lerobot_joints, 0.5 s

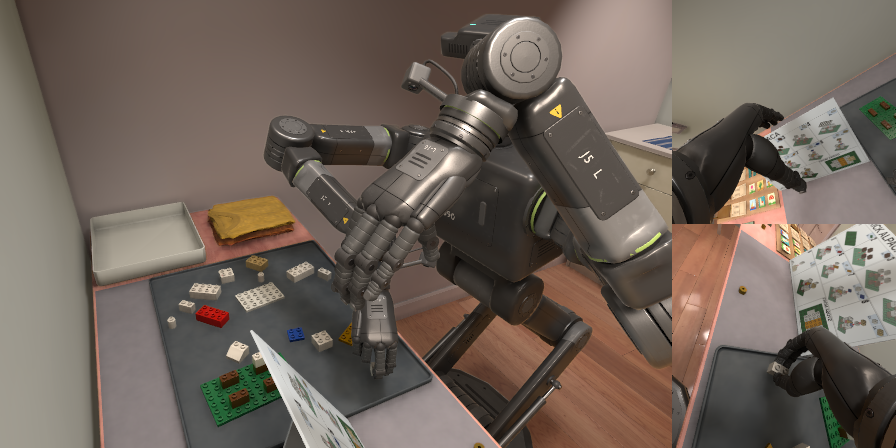R joints 107 12 -109 112 62 -45 55, 391 112 51, 0 -1 -100, 50 86 -1, 10, tips 15 34 124, 24 58 126, 6 60 125, -9 40 59, -21 40 53. L joints 111 42 -51 90 71 -111 38, 524 259 396, 0 0 -100, -100 0 0, 96, tips 15 12 123, 21 -106 124, 4 -106 125, -13 -107 122, -28 -104 102. Torso joints 205. Base. Camera 782 545 656, -48 -73 -48, -84 54 2
{"right_j1.pos": 107.2, "right_j2.pos": 11.9, "right_j3.pos": -109.1, "right_j4.pos": 111.6, "right_j5.pos": 61.6, "right_j6.pos": -44.8, "right_j7.pos": 55.2, "right_grip.pos": 11, "right_thumb_x.pos": 15.0, "right_thumb_y.pos": 33.6, "right_thumb_z.pos": 124.1, "right_index_x.pos": 24.2, "right_index_y.pos": 58.2, "right_index_z.pos": 125.5, "right_middle_x.pos": 6.3, "right_middle_y.pos": 59.5, "right_middle_z.pos": 125.0, "right_ring_x.pos": -9.4, "right_ring_y.pos": 40.1, "right_ring_z.pos": 58.5, "right_little_x.pos": -21.0, "right_little_y.pos": 39.8, "right_little_z.pos": 52.8, "left_j1.pos": 110.6, "left_j2.pos": 42.3, "left_j3.pos": -51.0, "left_j4.pos": 89.7, "left_j5.pos": 71.1, "left_j6.pos": -111.0, "left_j7.pos": 37.8, "left_grip.pos": 100, "left_thumb_x.pos": 15.0, "left_thumb_y.pos": 12.0, "left_thumb_z.pos": 123.1, "left_index_x.pos": 21.1, "left_index_y.pos": -105.7, "left_index_z.pos": 124.2, "left_middle_x.pos": 4.0, "left_middle_y.pos": -106.2, "left_middle_z.pos": 125.3, "left_ring_x.pos": -12.5, "left_ring_y.pos": -106.9, "left_ring_z.pos": 121.5, "left_little_x.pos": -28.1, "left_little_y.pos": -104.4, "left_little_z.pos": 102.2, "t1.pos": 205.0, "forward.pos": 0.0, "left.pos": 0.0, "turn_left.pos": 0.0}

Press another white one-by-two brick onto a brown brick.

{"right_j1.pos": 106.0, "right_j2.pos": 20.4, "right_j3.pos": -104.2, "right_j4.pos": 92.6, "right_j5.pos": 102.2, "right_j6.pos": -41.4, "right_j7.pos": -6.8, "right_grip.pos": 0, "right_thumb_x.pos": 17.2, "right_thumb_y.pos": 55.8, "right_thumb_z.pos": 115.7, "right_index_x.pos": 21.9, "right_index_y.pos": 46.9, "right_index_z.pos": 121.5, "right_middle_x.pos": 6.1, "right_middle_y.pos": 49.0, "right_middle_z.pos": 120.9, "right_ring_x.pos": -10.4, "right_ring_y.pos": 41.7, "right_ring_z.pos": 56.6, "right_little_x.pos": -21.0, "right_little_y.pos": 40.9, "right_little_z.pos": 51.2, "left_j1.pos": 110.7, "left_j2.pos": 42.3, "left_j3.pos": -51.0, "left_j4.pos": 89.6, "left_j5.pos": 71.1, "left_j6.pos": -111.1, "left_j7.pos": 37.7, "left_grip.pos": 100, "left_thumb_x.pos": 15.0, "left_thumb_y.pos": 12.0, "left_thumb_z.pos": 123.1, "left_index_x.pos": 21.1, "left_index_y.pos": -105.7, "left_index_z.pos": 124.2, "left_middle_x.pos": 4.0, "left_middle_y.pos": -106.2, "left_middle_z.pos": 125.3, "left_ring_x.pos": -12.5, "left_ring_y.pos": -106.9, "left_ring_z.pos": 121.5, "left_little_x.pos": -28.1, "left_little_y.pos": -104.4, "left_little_z.pos": 102.2, "t1.pos": 204.5, "forward.pos": -0.1, "left.pos": -0.1, "turn_left.pos": 0.0}
